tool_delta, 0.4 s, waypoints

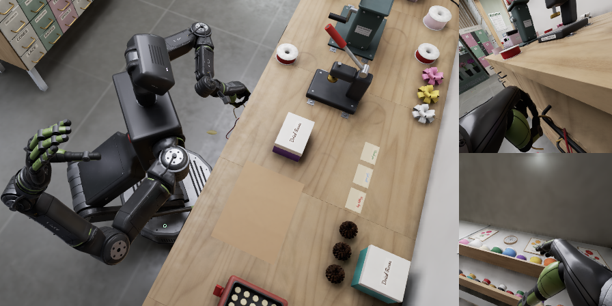R -267 635 330, 96 -19 19, -20 -98 5, 96, tips 15 -12 123, 21 106 124, 4 106 125, -13 107 122, -28 104 102. L 108 1265 860, 36 93 -12, -74 21 -64, 0, tips 18 -37 106, 20 -50 107, 7 -45 65, -10 -43 57, -22 -41 52. Camera 2062, 4 90 44, 100 -4 0

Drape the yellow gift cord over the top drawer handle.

R500500500 L498506513t500496498i500504498m500500500r500500500l501501500
